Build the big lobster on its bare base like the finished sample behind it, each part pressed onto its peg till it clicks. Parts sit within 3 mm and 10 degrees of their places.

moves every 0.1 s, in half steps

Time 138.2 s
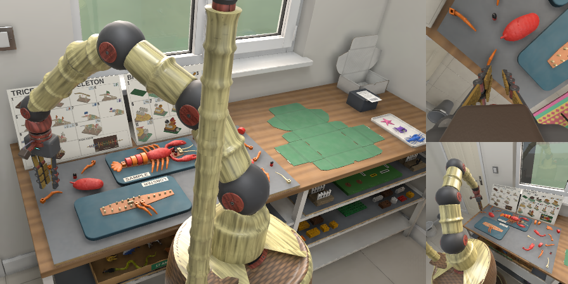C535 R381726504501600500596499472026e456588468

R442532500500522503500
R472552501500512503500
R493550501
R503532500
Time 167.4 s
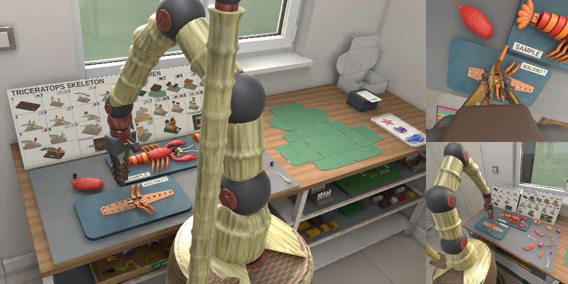C535 R442724513500600500570500572012e488569471

R532496464500552500500
R522498476499534498500
R512504487499516498500
R506526498498506501500
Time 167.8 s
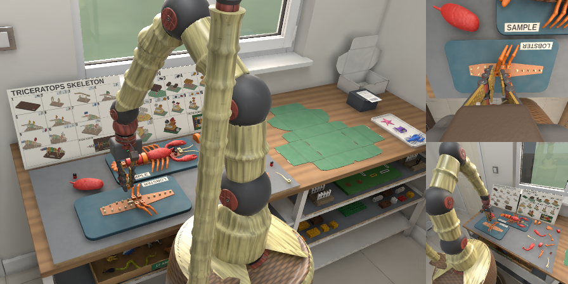C535 R447724507500600500587500550012e490568468

R503544500
R503544500500500500500
R503528500
R504512499
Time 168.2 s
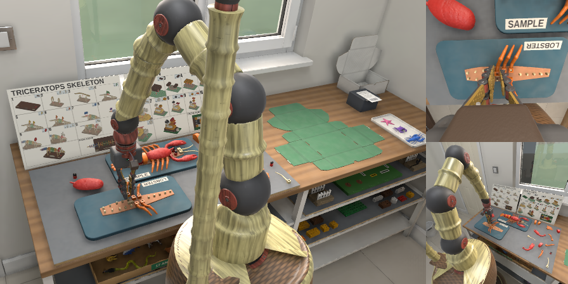C535 R447733507500600500587500549012e486573472

hold
hold
hold
R502504499
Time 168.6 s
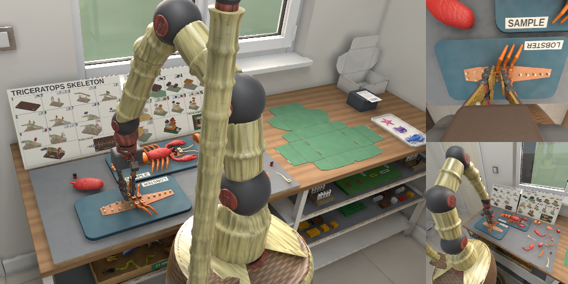C535 R447733507500600500587500549012e486573472

R502508499
R503508500
R503504500
R503504500
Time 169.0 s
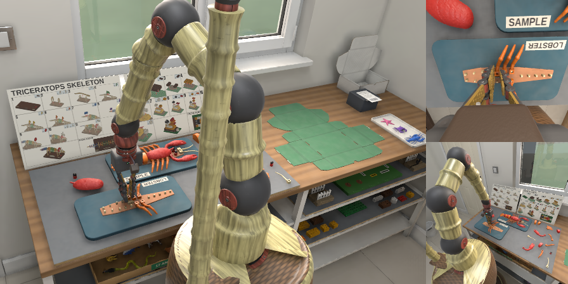C535 R447736507500600500587500549012e485574473

R503504500
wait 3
R503498500500500500510
R503498500500500500507
hold
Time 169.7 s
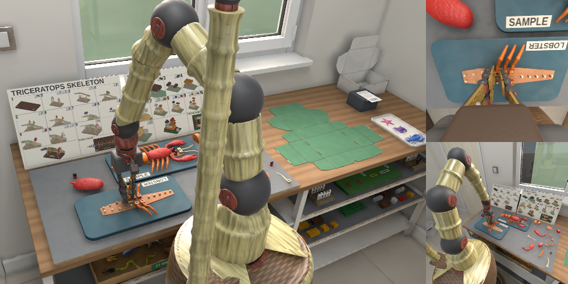C535 R447736507500600500587500549012e484575473

hold
hold
hold
hold
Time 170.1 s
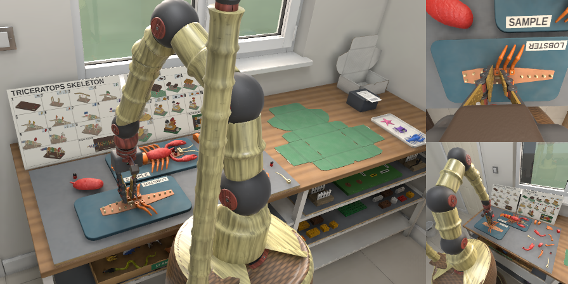C535 R447736507500600500587500549019e484575474

hold
R502494499
R502488499
R503486500500500500481
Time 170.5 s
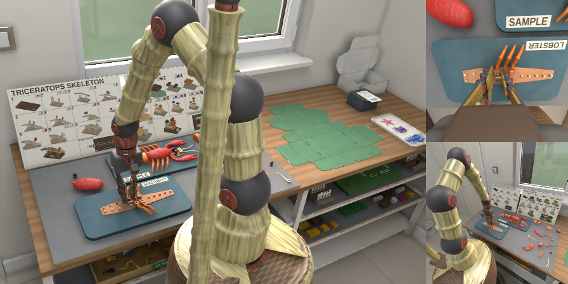C535 R447736507500600500587500549019e485574473

R503490500
hold
hold
hold
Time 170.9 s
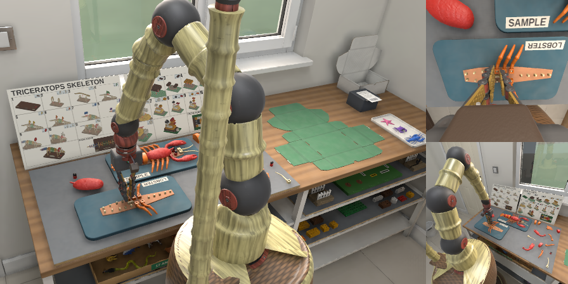C535 R447735507500600500587500549008e485574473

R503496500
hold
hold
R503502497
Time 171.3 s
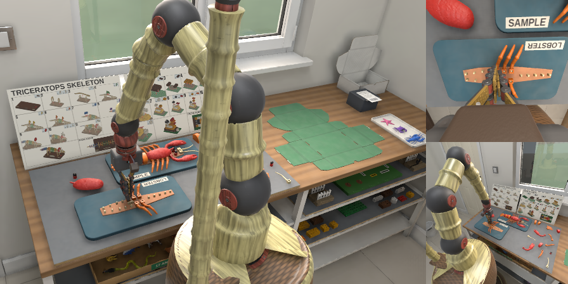C535 R447735507500600500587500549000e485574473

R506508495
R508514493
R506514498
R503512500
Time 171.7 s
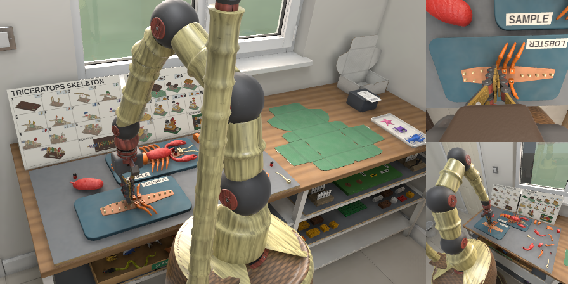C535 R448737506500600500587500549000e484575473

hold
hold
R503492500
R503472500500500500520
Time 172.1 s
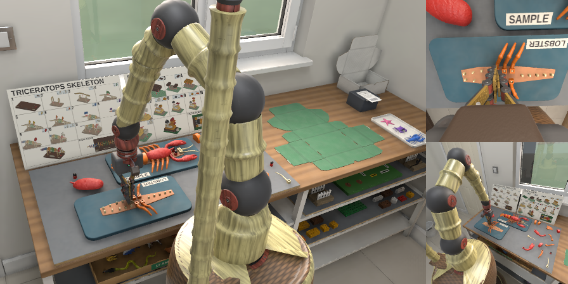C535 R448737506500600500587500549000e484575473

R508446503500498500500
R521432509498494501500
R543448526498484501500
R566474543500474500500
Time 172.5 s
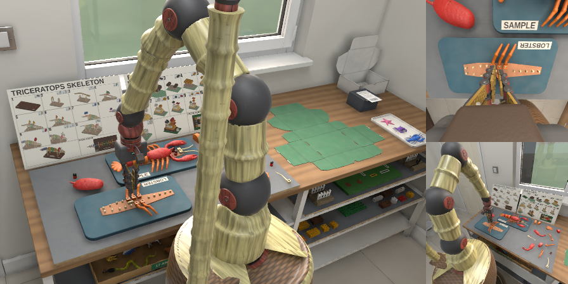C535 R452726509499600500584501554010e493568470

R585492562502468499500
R596496568502464499500
R603498570500462500500
R604498569502460499500
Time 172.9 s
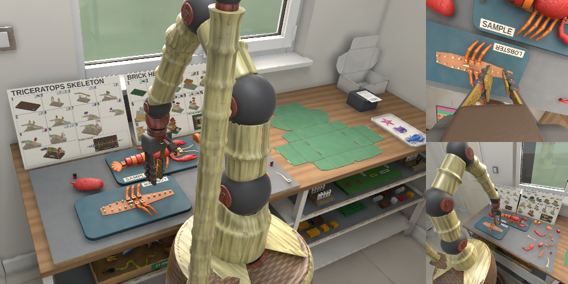C535 R471725523499600499567501574026e503567475

R604498569502460499500
R603498567502460496500
R604498569502460496500
R603498570502458499500
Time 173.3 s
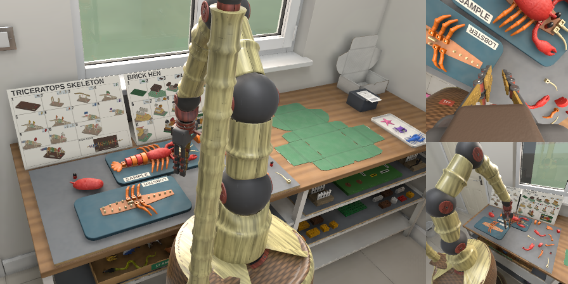C535 R494725537499600499542501591026e513568483

R603498570502458499500
R601498568503458497500
R602498566503456497500
R601498568503454497500
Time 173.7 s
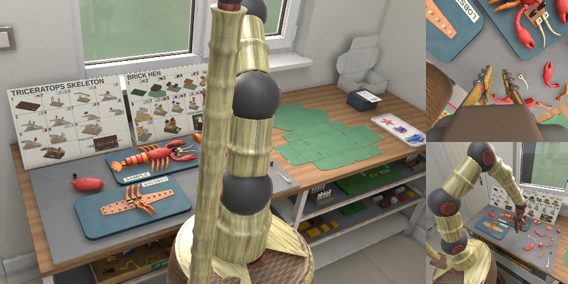C535 R516725551499600499511501599026e524571490

R601498568502452496500
R601498568502452496500
R600496567502450499500
R600496567502450499500
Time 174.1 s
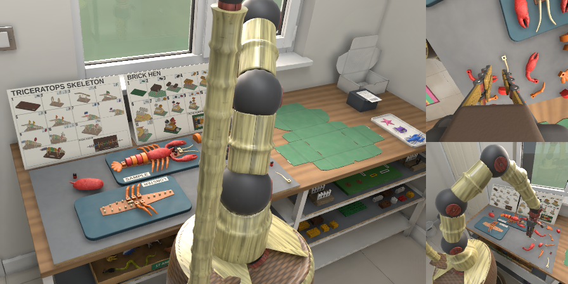C535 R538725566499600499475501597026e535575498

R601496568503448497500
R599498565503448497500
R591498559502452499500
R574504549502460499500
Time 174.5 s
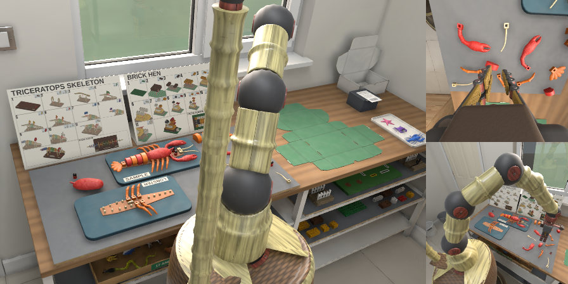C535 R559725580499600499442500581026e546582506

R550520533502472499500
R526538515502486499500
R508540503503494497500
R502528499
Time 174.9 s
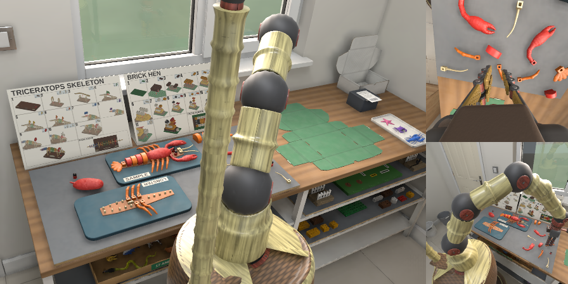C535 R566732585499600499431500572026e550589511

R499512498502500499500
hold
hold
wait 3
R497496497
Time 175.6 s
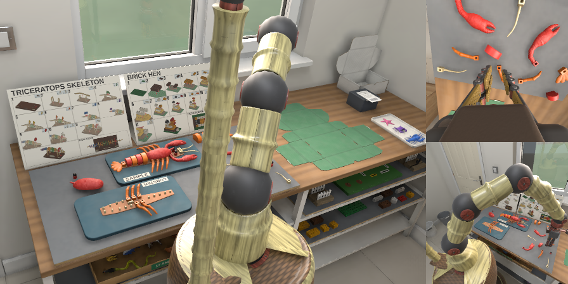C535 R566734585500600500431500572026e550590512

hold
hold
hold
R492508499
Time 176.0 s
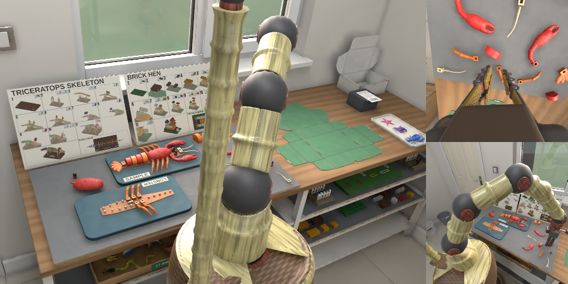C535 R566734585500600500431500572026e550590512

R486522502500498500500
R487532500
R496530498
R502522496
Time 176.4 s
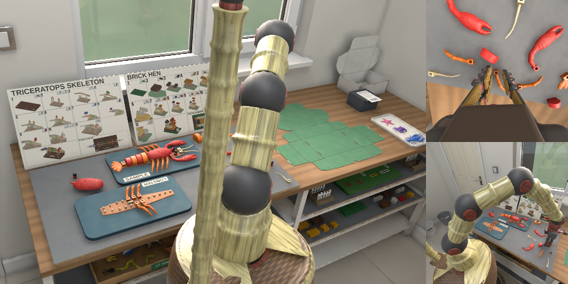C535 R563741585500600499430500572026e549594515

R502508496
R500500497
hold
R499498498500500500474
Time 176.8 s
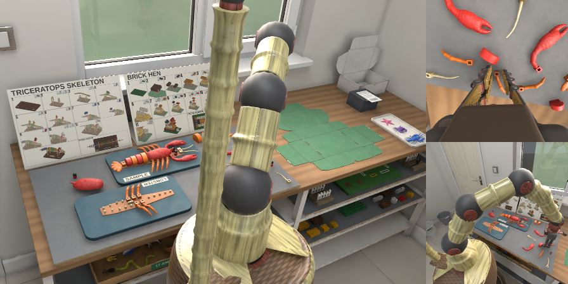C535 R564742585500600500430500572026e549595516

hold
hold
hold
hold
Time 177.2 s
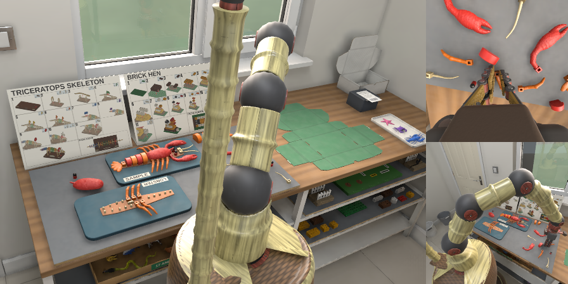C535 R564742585500600500430500572013e549595516

hold
R500496497
hold
hold
hold
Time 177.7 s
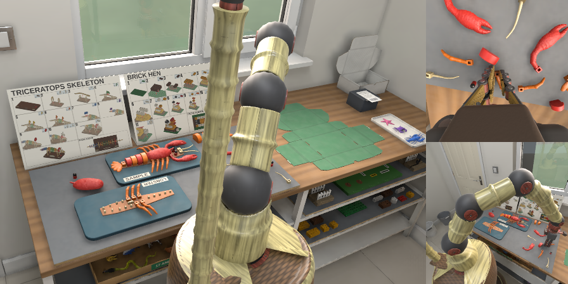C535 R564742585500600500430500572012e549595516

R500478497
R499456496
R493430492500504500500
R484418485500510500500
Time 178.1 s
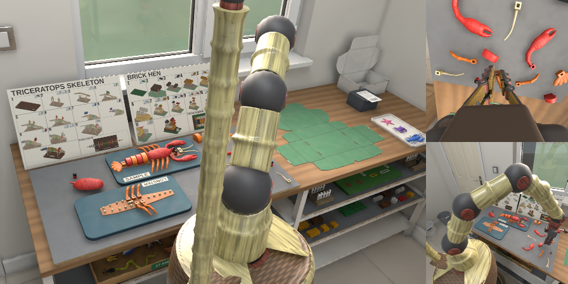C535 R563732584500600500432500573012e548590512

R464428470500522500500
R440450452500534500500
R418474436500544500500
R409488428498552501500
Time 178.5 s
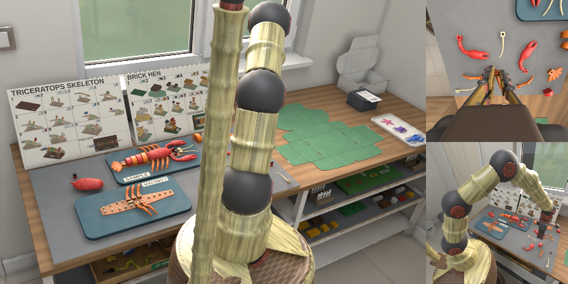C535 R548723574501600501455500589012e541579502

R405498424498554501500
R406498425498552501500
R405498424498552501500
R405496424500550503500
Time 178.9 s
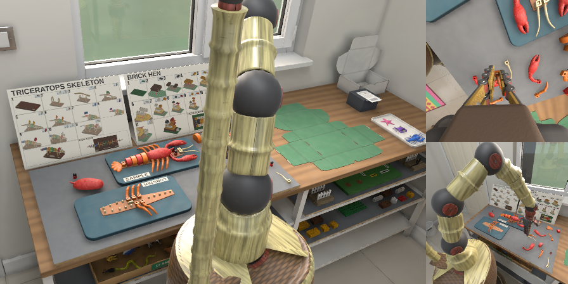C535 R527723558501600500493500600012e530572494

R405498424500548503500
R405496424500548503500
R405498424497546503500
R403498425497544503500
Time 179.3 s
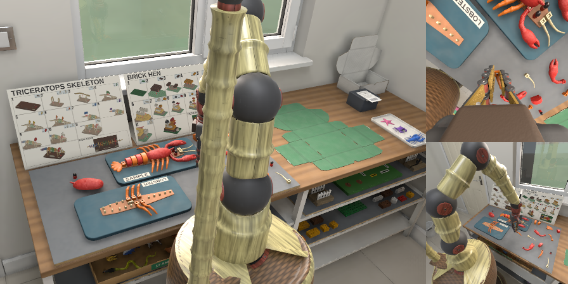C535 R506723542501600500528500596012e521568485

R403498425500544503500
R405496424500542503500
R405496424500540503500
R403498425497540503500
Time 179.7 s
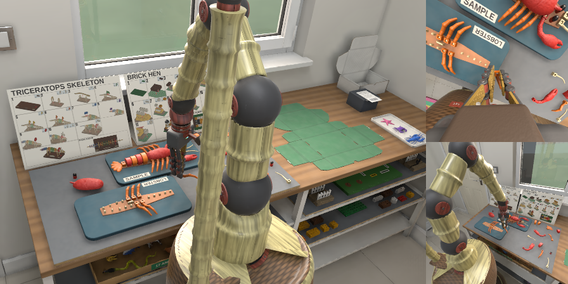C535 R486723526501600501556499583012e511566476

R403498425497540503500
R403498425497540503500
R403498425500538503500
R405496426500538503500
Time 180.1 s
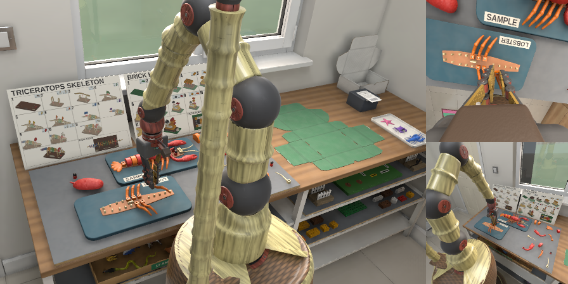C535 R464723511501600501578498563012e501565469

R416496433498534504500
R429498445497528503500
R453500464497520503500
R477504483
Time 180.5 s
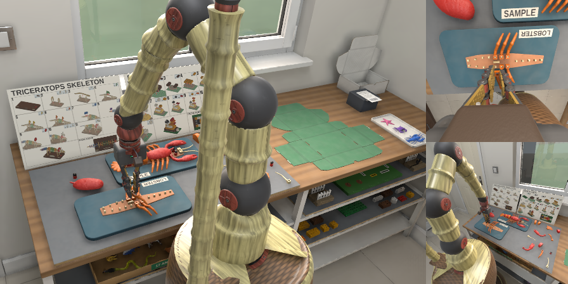C535 R451724501501600500588499547012e494566464

R493524495500504503500
R500544500
R500544500
R500530500
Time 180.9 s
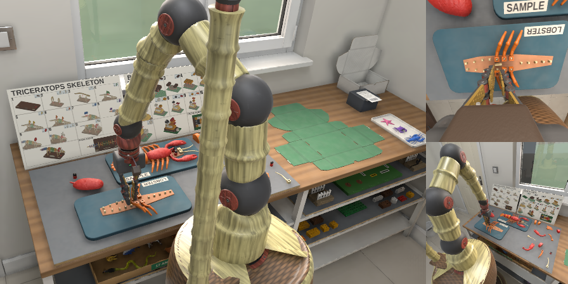C535 R450732500500600500589500546012e489570467

R503512500
hold
R503496500
hold
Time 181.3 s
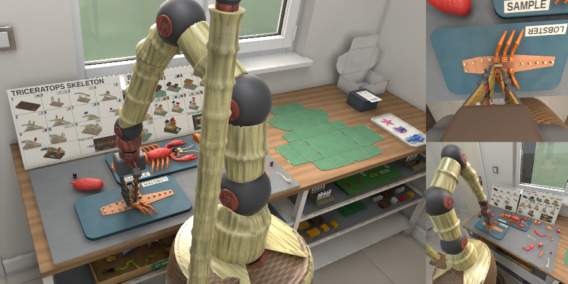C535 R450733500500600500589500546012e488571468

hold
hold
R504496502
Re484496519
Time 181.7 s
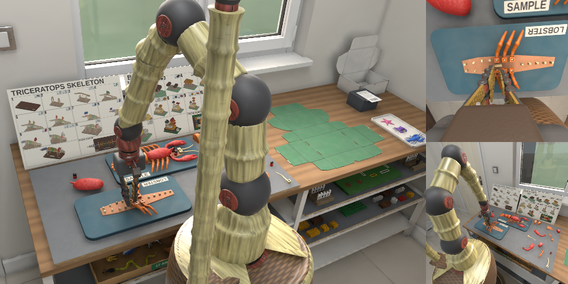C535 R450733501500600500589500546012e488572468

R504498502
hold
hold
hold
R502500499
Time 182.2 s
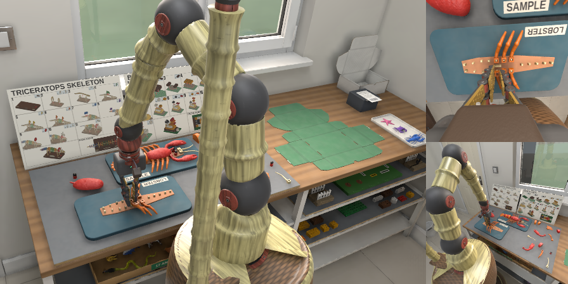C535 R450734501500600500589500546012e487571469

R503506500
R503508500
R503506500
R503504500
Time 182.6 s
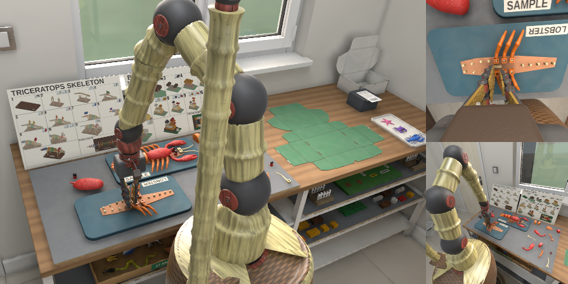C535 R450736501500600500589500546012e486572470

R503504500
hold
hold
hold
R502498499500500500510
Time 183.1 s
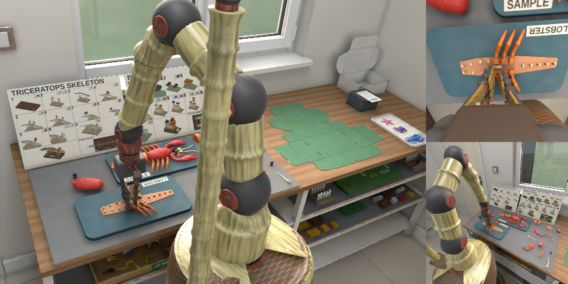C535 R451736501500600500589500546012e486573470

R502498499500500500507
hold
R503498500
hold
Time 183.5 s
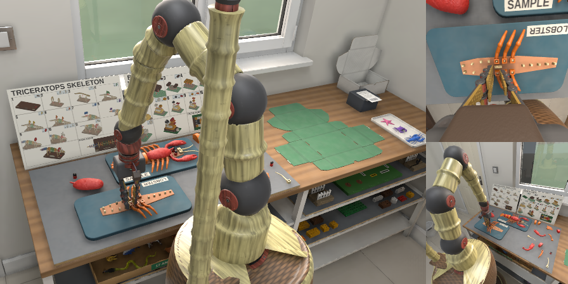C535 R450736501500600500589500546019e486573470

hold
R503494500
R503488500
R503486500498500501481
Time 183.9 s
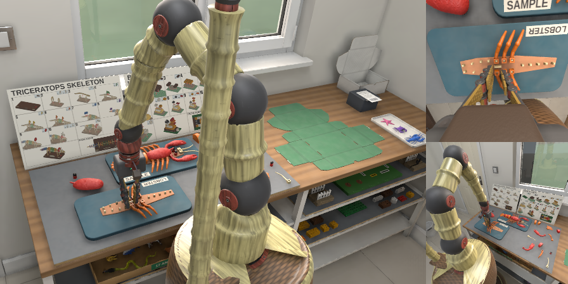C535 R451735501500600500589500546019e486572470

hold
R502494499500500500500
hold
hold
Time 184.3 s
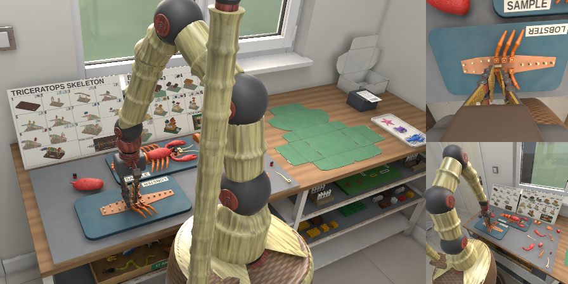C535 R450734501500600500589500547009e487572470

hold
hold
hold
R503502503
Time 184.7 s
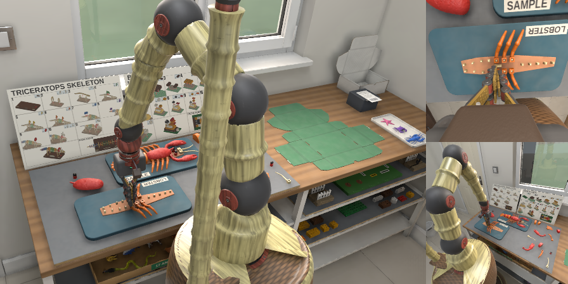C535 R450735501500600500589500547000e487572470

R501508504
R501514504
R501516502
R503512500
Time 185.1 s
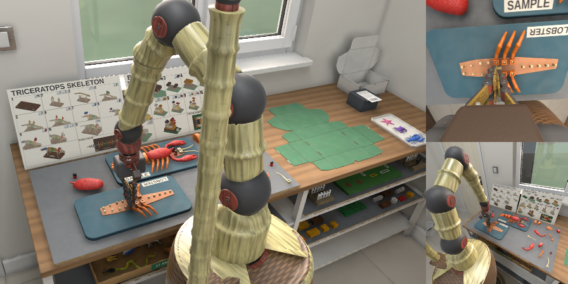C535 R450737501500600500589500546000e485573471

hold
hold
R503492500
R504472502500500500520
